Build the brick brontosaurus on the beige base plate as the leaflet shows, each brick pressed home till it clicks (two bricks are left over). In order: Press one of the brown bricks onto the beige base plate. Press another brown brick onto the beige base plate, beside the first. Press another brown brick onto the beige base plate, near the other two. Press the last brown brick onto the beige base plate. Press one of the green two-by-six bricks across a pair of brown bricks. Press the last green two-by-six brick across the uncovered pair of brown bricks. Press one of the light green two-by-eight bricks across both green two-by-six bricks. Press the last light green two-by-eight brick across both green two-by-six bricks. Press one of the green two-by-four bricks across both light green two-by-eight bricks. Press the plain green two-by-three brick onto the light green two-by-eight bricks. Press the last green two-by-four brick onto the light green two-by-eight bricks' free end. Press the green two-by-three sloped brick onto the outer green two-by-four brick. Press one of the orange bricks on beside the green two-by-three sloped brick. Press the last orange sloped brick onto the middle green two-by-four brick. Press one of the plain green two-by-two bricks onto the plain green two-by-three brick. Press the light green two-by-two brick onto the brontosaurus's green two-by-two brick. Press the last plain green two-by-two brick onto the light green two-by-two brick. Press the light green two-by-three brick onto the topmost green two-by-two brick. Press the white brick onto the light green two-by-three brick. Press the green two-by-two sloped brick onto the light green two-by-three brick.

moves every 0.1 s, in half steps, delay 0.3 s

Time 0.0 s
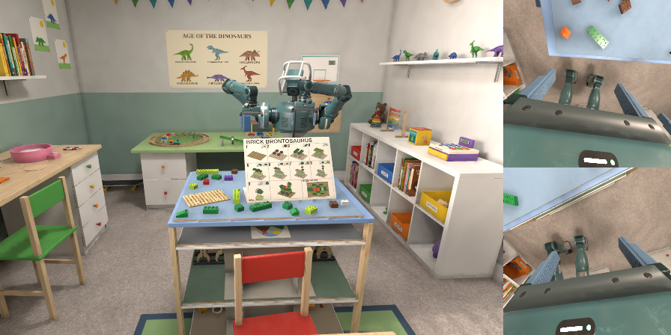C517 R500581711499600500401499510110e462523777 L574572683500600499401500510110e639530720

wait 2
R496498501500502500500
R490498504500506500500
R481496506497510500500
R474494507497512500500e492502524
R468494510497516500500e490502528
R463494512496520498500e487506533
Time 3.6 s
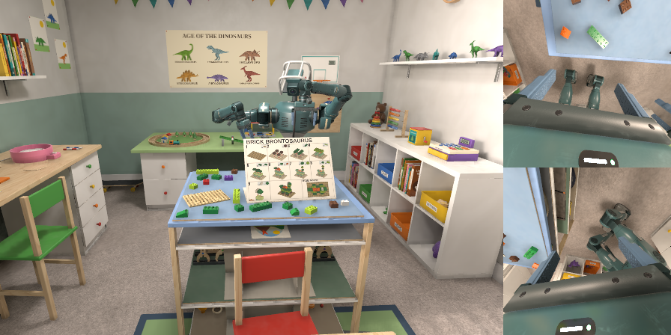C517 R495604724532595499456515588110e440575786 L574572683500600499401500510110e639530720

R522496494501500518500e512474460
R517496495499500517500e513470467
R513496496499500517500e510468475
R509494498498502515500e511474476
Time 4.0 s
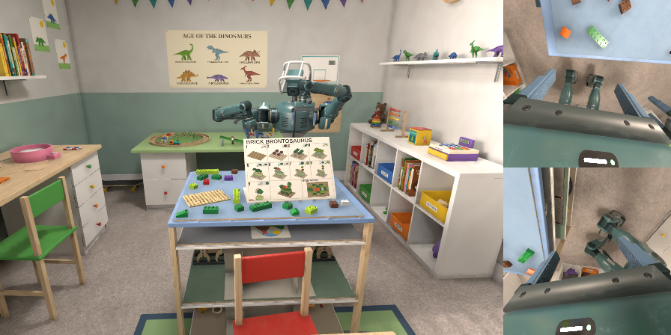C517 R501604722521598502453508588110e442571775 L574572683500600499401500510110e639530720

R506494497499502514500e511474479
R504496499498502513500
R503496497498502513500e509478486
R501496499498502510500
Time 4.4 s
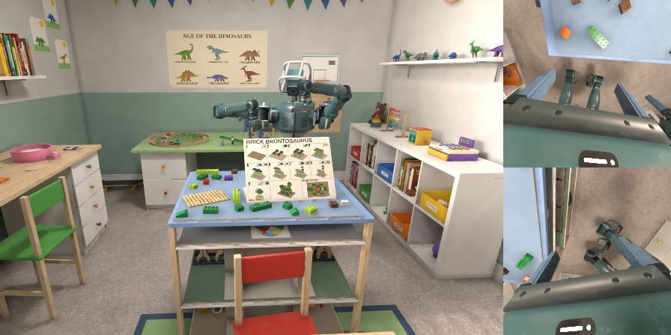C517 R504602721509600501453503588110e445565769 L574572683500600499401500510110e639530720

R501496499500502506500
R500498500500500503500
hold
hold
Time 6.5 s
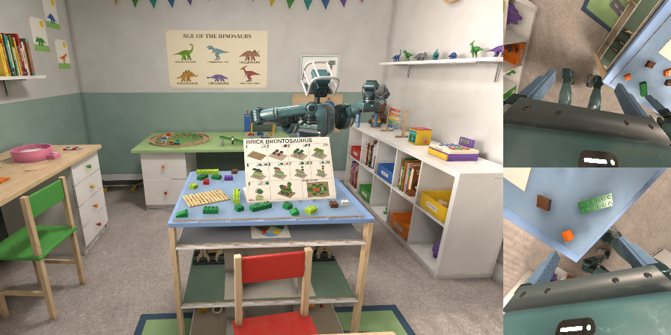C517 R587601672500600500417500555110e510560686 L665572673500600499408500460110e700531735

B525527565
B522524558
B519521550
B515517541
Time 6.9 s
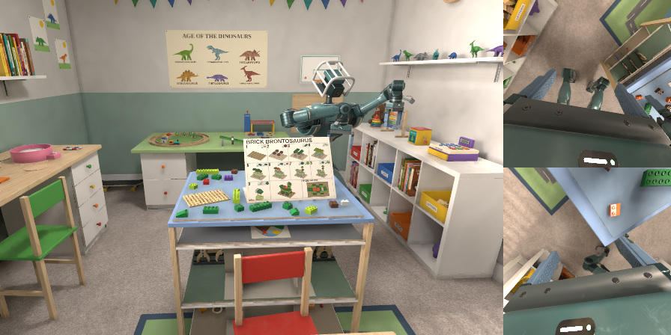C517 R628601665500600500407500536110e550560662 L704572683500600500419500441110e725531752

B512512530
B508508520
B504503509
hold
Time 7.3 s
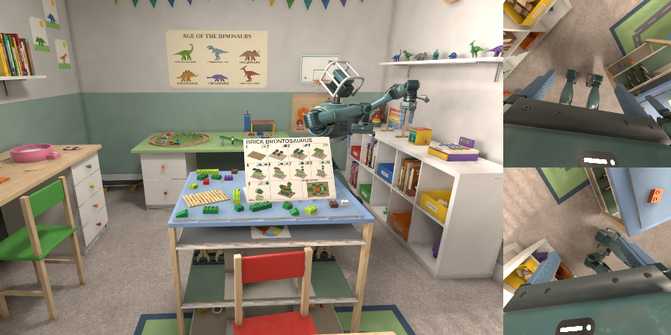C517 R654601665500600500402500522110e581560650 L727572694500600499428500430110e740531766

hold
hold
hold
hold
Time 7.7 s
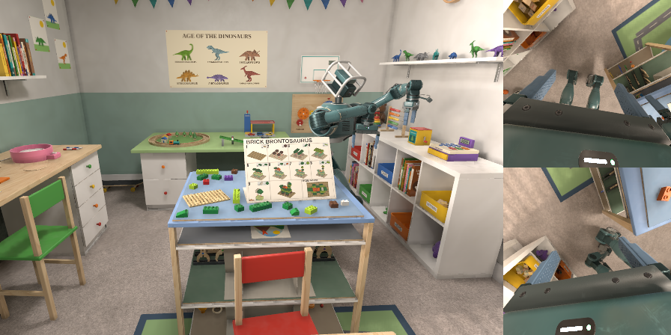C517 R658601665500600500402500520110e588560648 L731572696500600500430500429110e743531770

hold
B500500499
B502502496
B505504491
B509506485
B513508480
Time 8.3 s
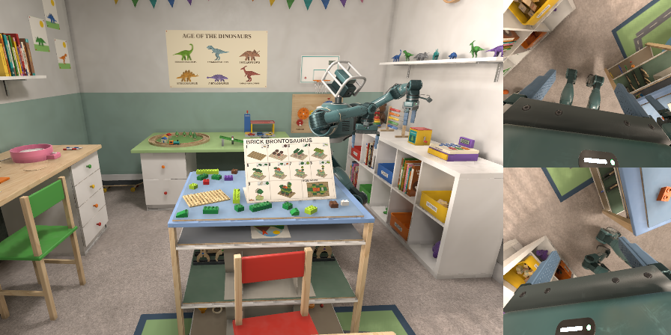C517 R658601665500600500402500520110e587560648 L731572696500600500430500429110e743531769

B516511475
B519513469
B522515464
B525517459
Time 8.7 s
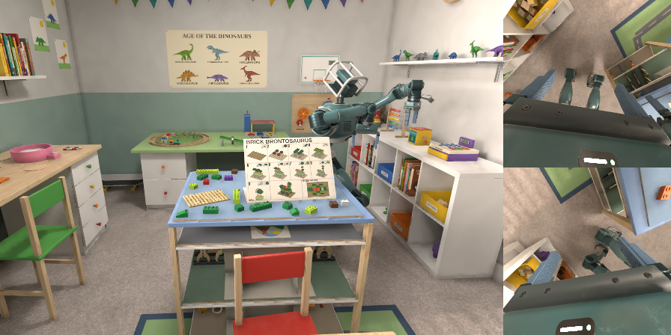C517 R658601664500600500403500524110e587560650 L732572692501600500427500432110e746531764

B527519454
B530520449
B533522445
B537524441
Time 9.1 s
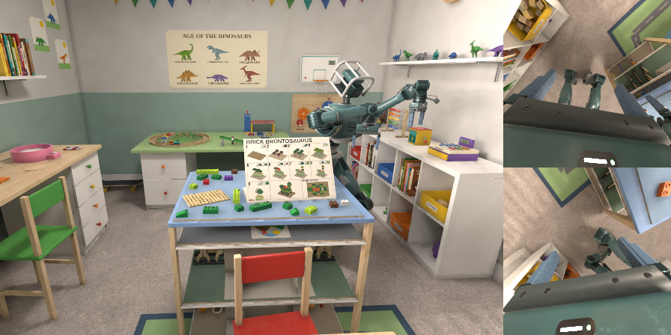C517 R658601661500600500406500534110e585560654 L734572681500600500420500439110e756531751

B539525437
B541526433
B543527430
B546529426
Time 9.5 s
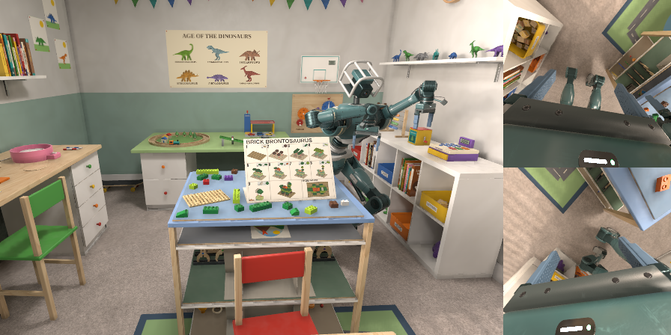C517 R656601656500600500412500548110e583560660 L734572663500600500412500453110e768531729

B548530423
B549531421
B550531419
B551532417
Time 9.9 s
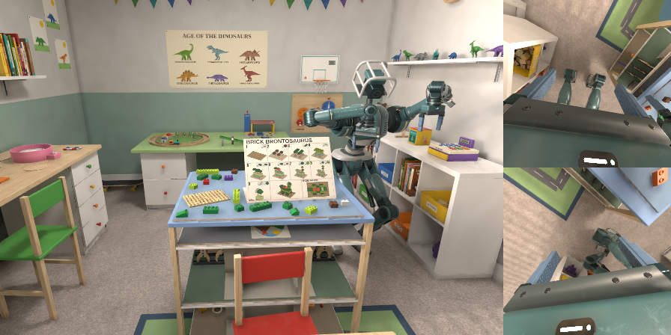C517 R653601649500600500424500565110e583560669 L731572641500600499404500472110e777531699

B553533415
B554533413
B555533412
B555533412
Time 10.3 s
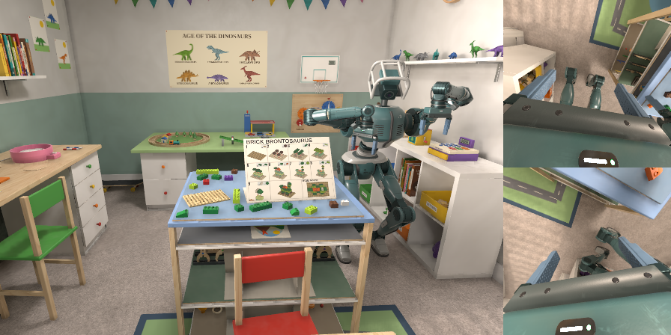C517 R648601643500600500442500581110e584560679 L722572616500600499400500496110e780531661

B555534412
B554534412
B554534412
B554533413
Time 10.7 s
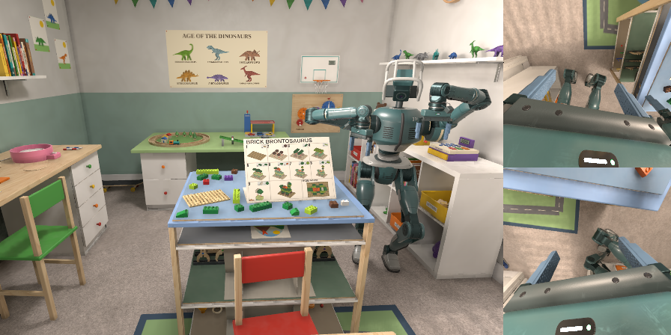C517 R640601638500600500465500594110e588560689 L705572593500600499402500522110e773531621

B553533414
B552532416
B551532417
B550531419
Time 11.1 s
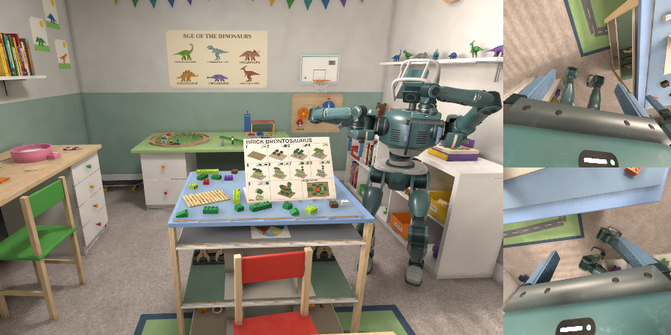C517 R632601635500600500490500600110e595560697 L683572574500600500411500546110e756531585

B549530422
B547529425
B544528428
B542527431
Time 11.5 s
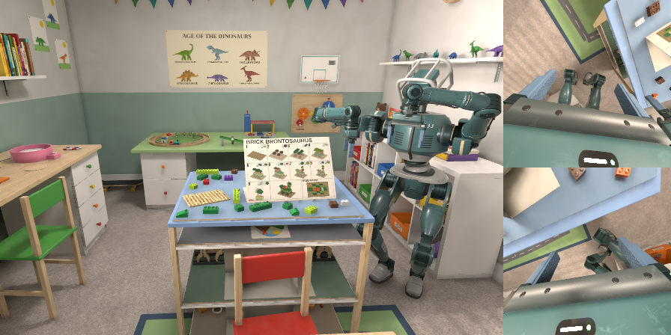C517 R624601634500600500515500599110e603560704 L658572563500600500425500566110e732531555

B540526435
B538525439
B535523443
B532521447
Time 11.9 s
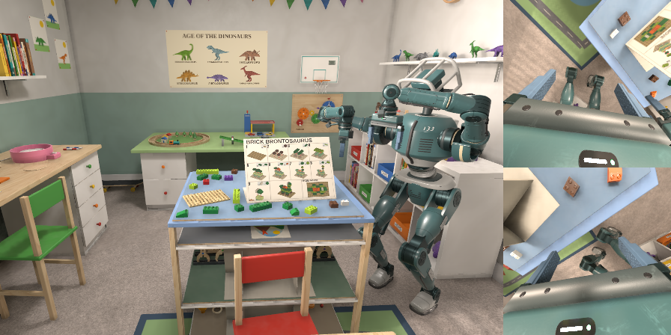C517 R617601635500600500536500593110e611560708 L635572558500600500441500581110e705531535

B529520451
B526518456
B523516461
B521514466
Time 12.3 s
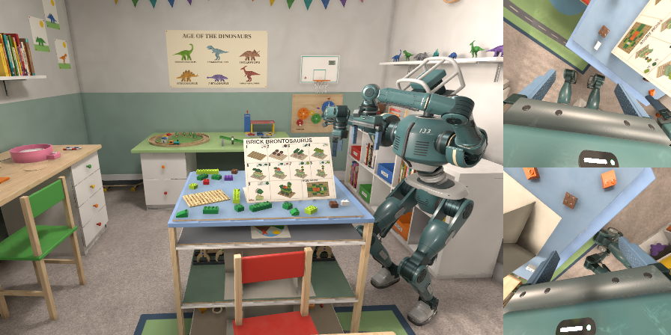C517 R611601637500600500551500586110e618560709 L616572558500600500456500590110e681531523

B518512471
B514510477
B510507483
B507505488
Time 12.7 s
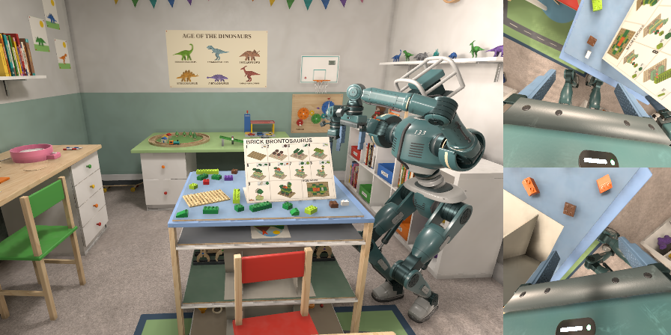C517 R608601638500600500561500579110e624560710 L603572560500600500467500594110e663531517

B504503493
hold
hold
hold
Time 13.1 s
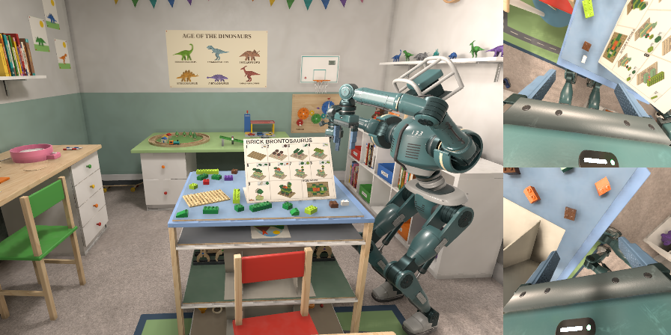C517 R606601639500600500565500576110e626560710 L597572561500600500472500596110e655531515

hold
L490492501498518513500
L479482503496536525500
L473474506497548535500
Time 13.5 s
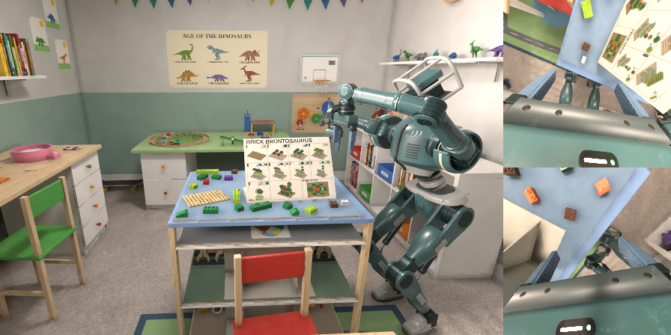C517 R606601640500600500566500575110e626560709 L597572561499600500473500596110e654531515

L470470508499554541500
L467468508504556543500
L468468513508556541500
L471472513508550536500e516518458
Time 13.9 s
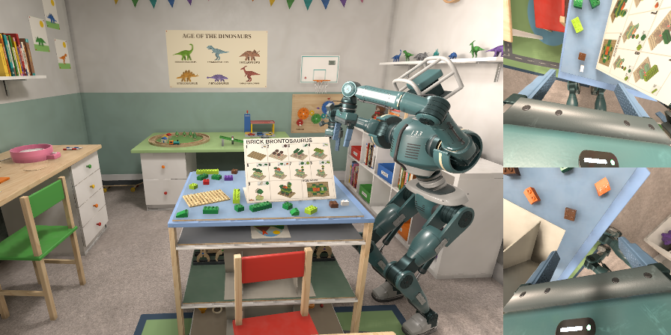C517 R606601640500600500566500575110e626560709 L593569562484599500495499600110e656530513

L478476512510542529500e514518465
L488484508508524517500
hold
hold
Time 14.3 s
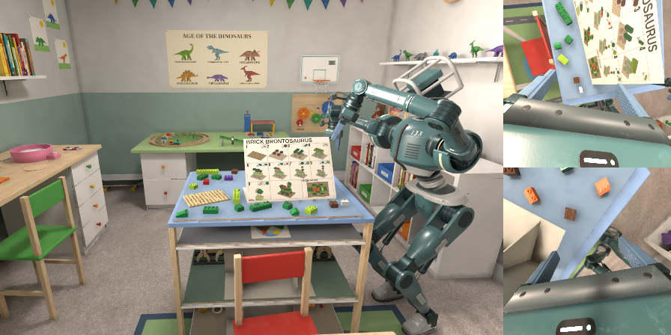C517 R606601639500600500566500575110e626560709 L586562564458590515534500594110e660532504

L500502500500500500500
hold
L500506497499498499460
L503538494495492491460
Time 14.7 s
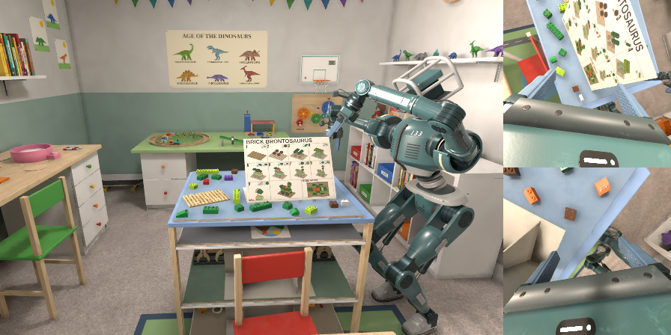C517 R606601639500600500566500575110e626560709 L585560565454586523544500590110e661534501

L508574490494484484460
L509602486493478477460
L512614484490474474463
L512620484491472473500e475522512
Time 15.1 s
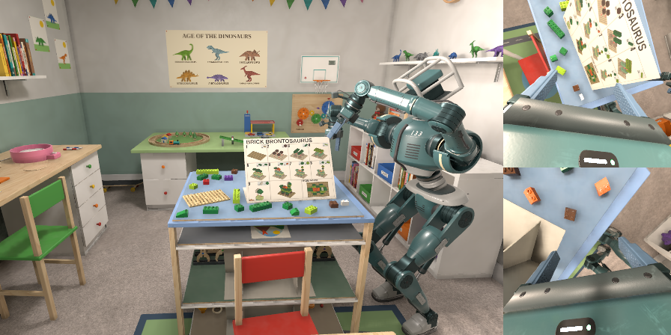C517 R606601639500600500566500575110e626560709 L585563565455587521542500591100e661535501

L513622485493472471500e474526513
L513620485494474473500
L513618488494474473500
L513616488497474473500
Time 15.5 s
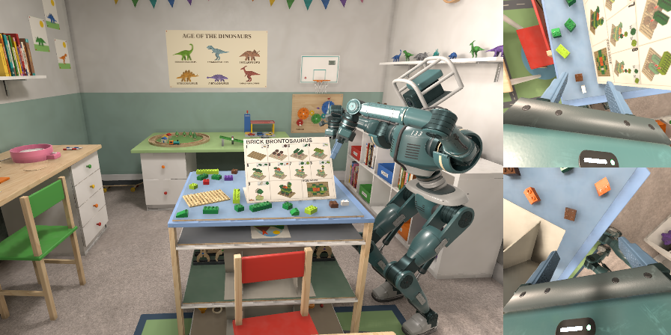C517 R606601639500600500566500575110e626560709 L587586562469595508525500597064e656539503

L513610488498474474500
L510594491500478479500
L507572493499484484500e483534510
L504540499500492492500e491514508
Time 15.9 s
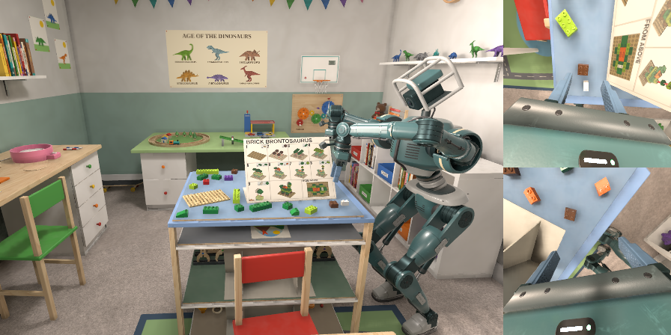C517 R606601639500600500566500575110e626560709 L590612559488599500506500600054e649548505

hold
hold
hold
L499516499
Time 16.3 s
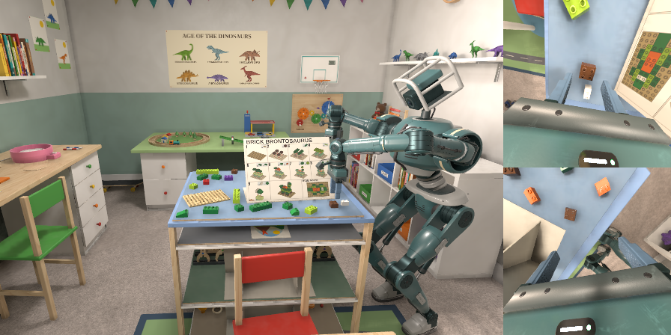C517 R606601639500600500566500575110e626560709 L592628557500600500493500600054e645556508

L500532497
L500542497
L500538500
L500528500
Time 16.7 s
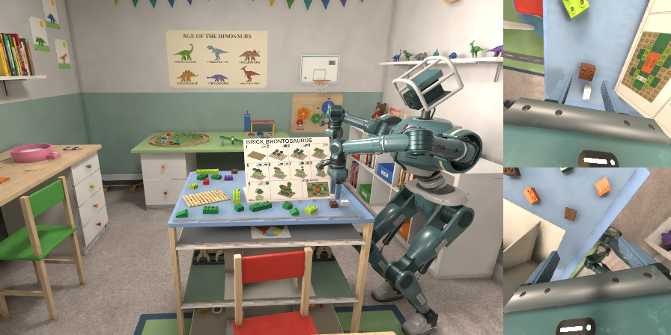C517 R606601639500600500566500575110e626560709 L592628557500600500494500600054e645556508

L500518500
hold
hold
L500500500
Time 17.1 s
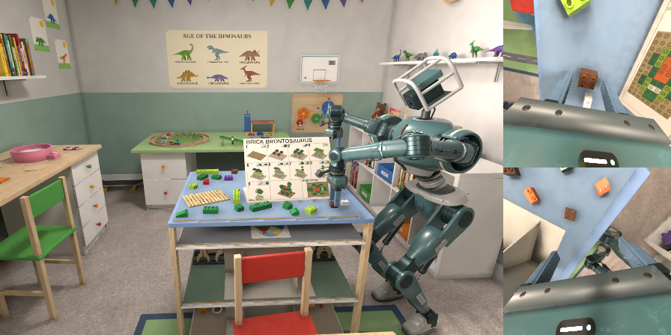C517 R606601639500600500566500575110e626560709 L592636557500600500494500600054e644560508

hold
L500500500501502501460
L500500500501500501460
L500500500500500500460
L500500500500500500460
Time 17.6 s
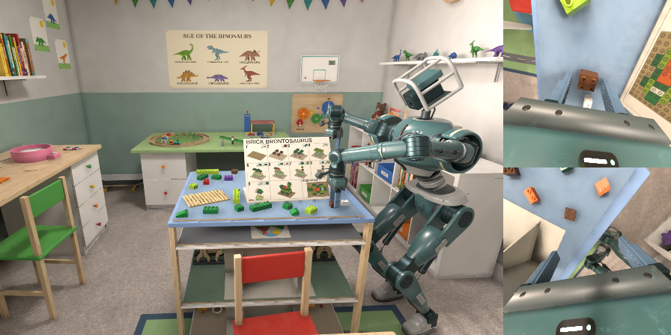C517 R606601639500600500566500575110e626560709 L592637557500600500494500600054e644561508

L500500500500500500467
hold
R497504500500496500460 L500494500
R487522501500472500460 L500458500
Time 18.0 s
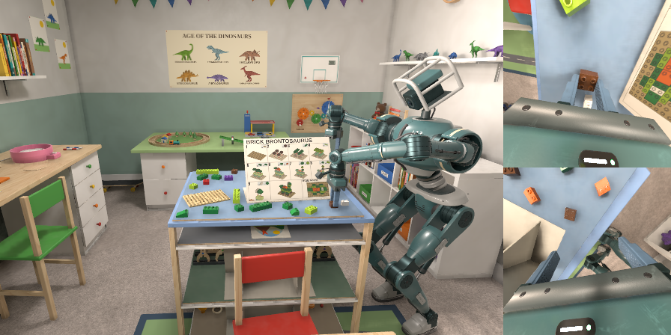C517 R606601639500600500566500575110e626560709 L592637557499600500494500600031e644561507

R476544500500444500460 L506422495
R465560500500424500460 L540420472501498499500
R462568500501416499464 L576440447e563454432
R462570500501412499500 L598460430500496500500
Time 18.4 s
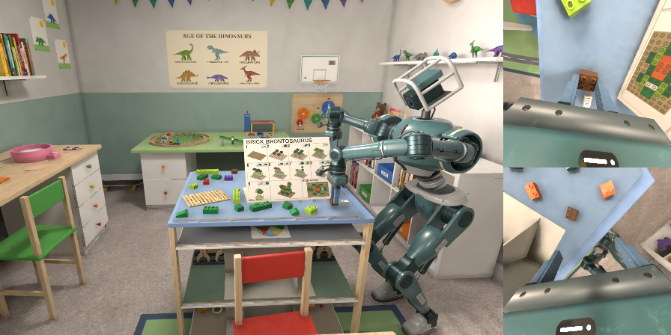C517 R604605640500600500555500584094e626561709 L592631557499600500494500600030e645559507

R463568501499414499500e492520494 L607470427499496499500
R467562500497428500500e494518497 L610478425500496497500
R475550499499446501500e494516497 L610480425500496497500
R489528499501470501500e495508494 L610482425500496497500
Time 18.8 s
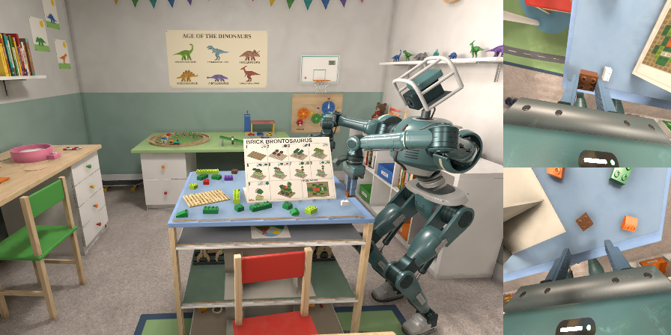C517 R596619640501600500497500600058e623567708 L608619546499600500492499600030e657550494

R497508500 L608482426500496497500
L600486431
L583488443499498499500
L550494468499498499500
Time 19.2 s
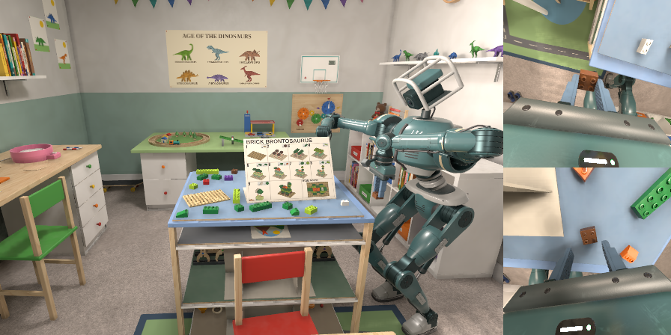C517 R592628640500600500464500593054e622570707 L631615530499600501489499599030e680549478

hold
L501502499
hold
R500504500
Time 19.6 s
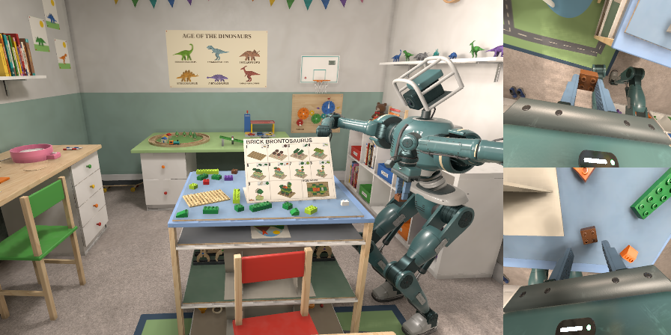C517 R592628640500600500465500594054e622570707 L645613520499600501488499599030e701556470

R500516506500504500500
R498530510497508500500
R497538506
R493538498500502500500
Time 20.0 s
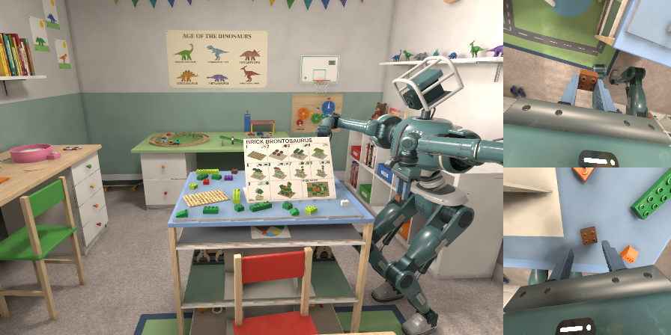C517 R592628640500600500465500594054e622570707 L645613520500600500488500599030e701556470

R493528495
R496516498
R499508501
hold
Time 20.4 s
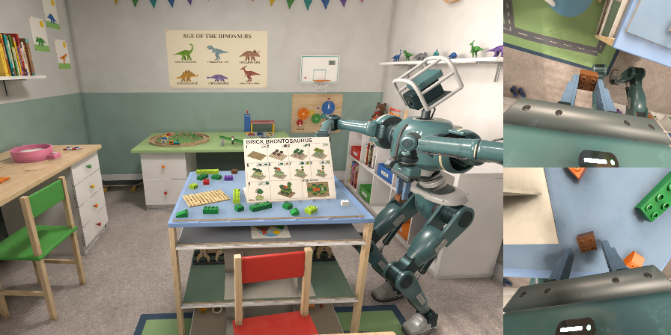C517 R591636641500600500468500595054e622572708 L645613520500600500488499599030e701556470

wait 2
R501500499500500500460
R501500499500500500460
R500500500500500500460
R500500500500500500460
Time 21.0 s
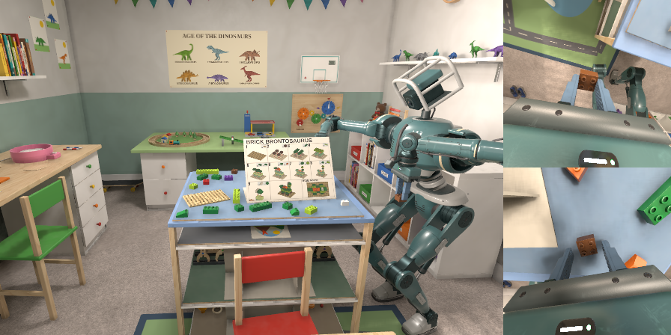C517 R590637641500600500468500595054e622573707 L645613520500600501488499599030e701556470

R500500500500502500465
hold
R506476503500502500500
R517436509500506500500
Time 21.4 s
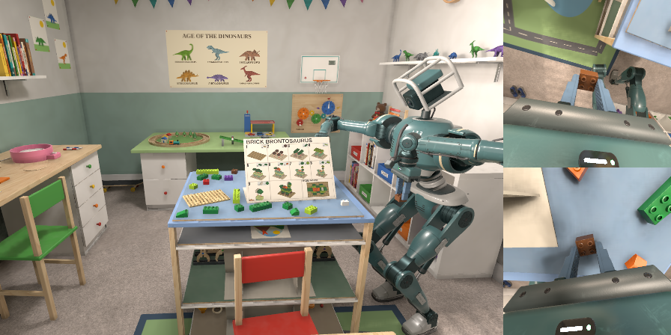C517 R591637641500600500468500595031e622573707 L645613520500600500488499599030e701556470

R541420530500516500500
R575440559500528500500
R593466575500532500500
R593480575501530499500
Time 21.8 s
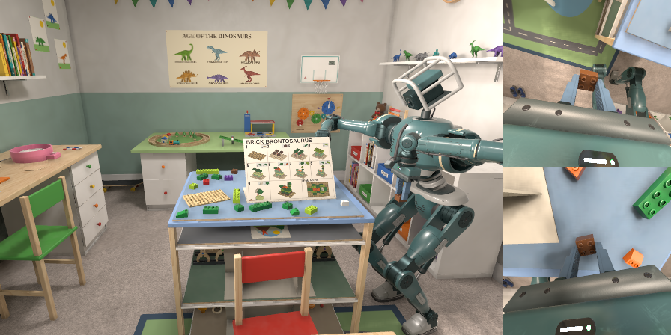C517 R592631642500600500471500596030e623572709 L645613520500600501488499599030e701556470

R568490554501524499500
R531498526
R508502506
hold
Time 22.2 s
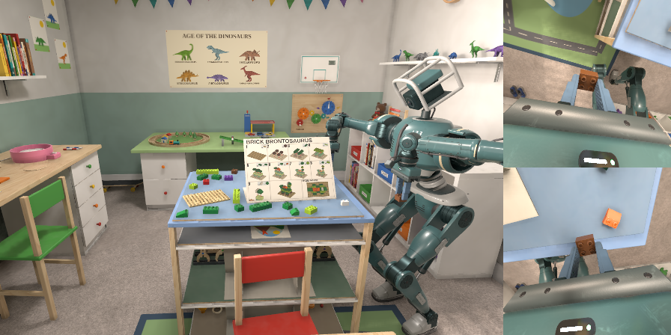C517 R609622655499600499491501600030e641572722 L645613520500600501488499599030e701556470

hold
B499499501
B497498505
B494496510
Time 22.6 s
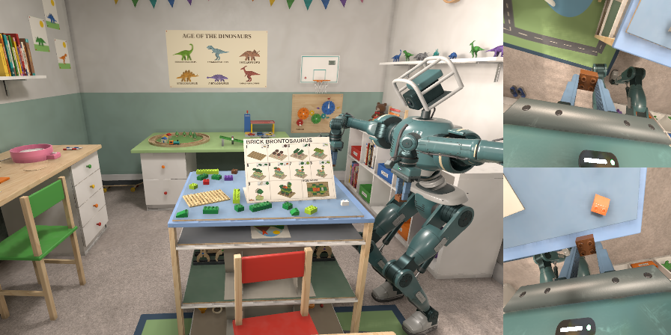C517 R614621658500600500496500600030e646572725 L645613520500600501488499599030e701556470

B491494515
B488491520
B485489525
B482486530
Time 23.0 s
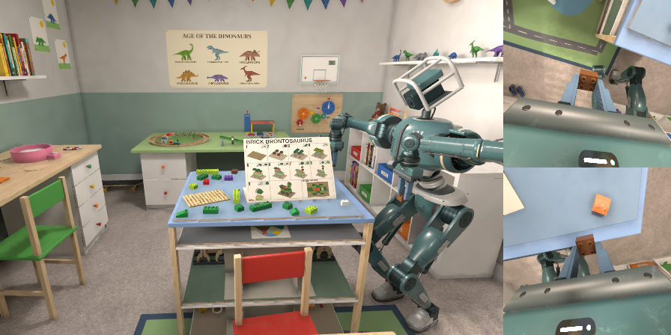C517 R614621658500600500494500600030e645572725 L648613521500600501486499599030e704556471

B479484535
B477482540
B474480544
B471478549
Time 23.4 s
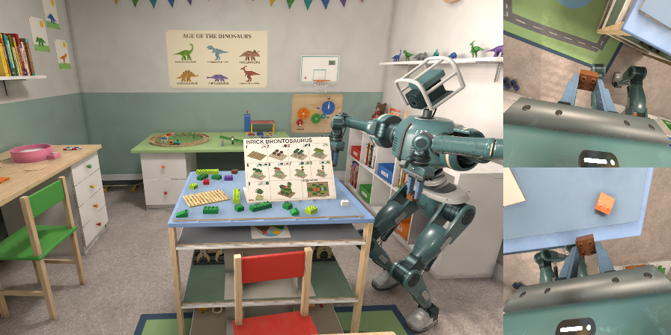C517 R615621657500600500486500599030e641572726 L659613523500600501478499598030e718556477

B469476553
B467474557
B465472561
B462470565
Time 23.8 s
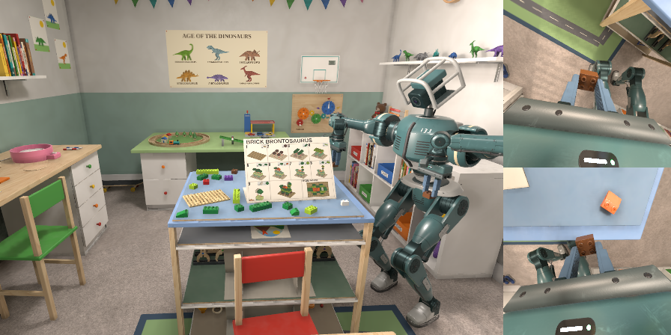C517 R617622656500600500473500596030e633572728 L679613529500600501465499594030e742556491

B460468569
B459466572
B458465574
B456464577
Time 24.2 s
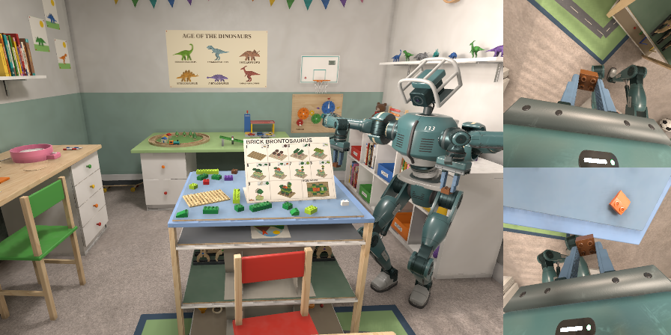C517 R619621655500600500456500590030e623572729 L704613542500600500448499586030e772556515

B454463580
B453462582
B452460583
B452459585
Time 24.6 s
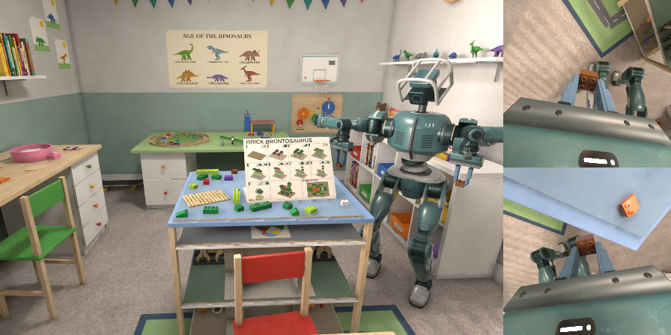C517 R623621654500600500437500578030e610572727 L731613562499600500430499572030e802556551

B451459587
B451459588
B450458588
B450458588
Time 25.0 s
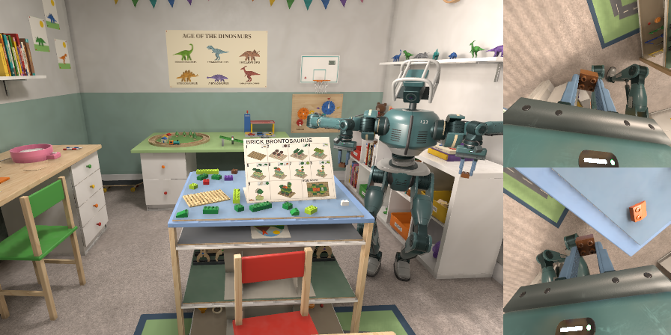C517 R627621654500600500420500560030e596572722 L754613592499600500415499552030e826556598

B450458588
B450458588
B450459588
B450459587
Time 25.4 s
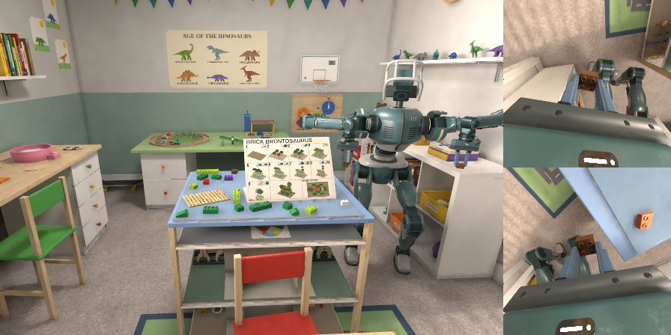C517 R631621655500600500407500537030e584572713 L769613628499600500404499529030e838556653

B451460586
B452460584
B453461583
B454462580
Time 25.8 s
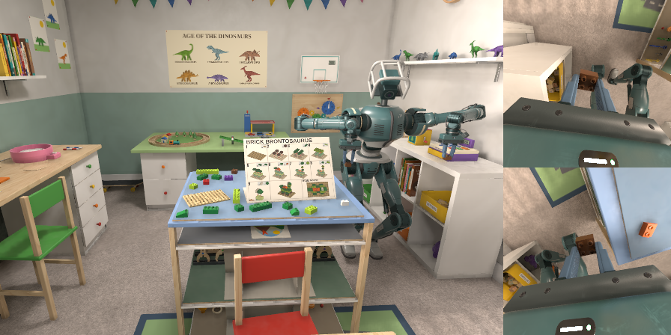C517 R635621657500600500401500512030e574572701 L775613667499600500400499503030e835556708

B456463578
B457465575
B458466573
B460468570
